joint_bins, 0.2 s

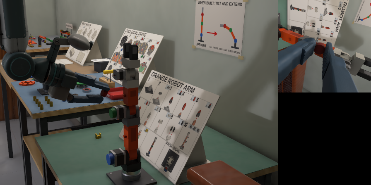R joints 54 49 129 127 68 -86, 485 -319 293, 93 -2 -37, 37 -6 93, 20. Torso joints 300. Base. Camera 122 -1259 567, 44 86 -27, 89 -45 0

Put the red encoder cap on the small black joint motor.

139 135 123 119 155 169 0 128 128 128 128
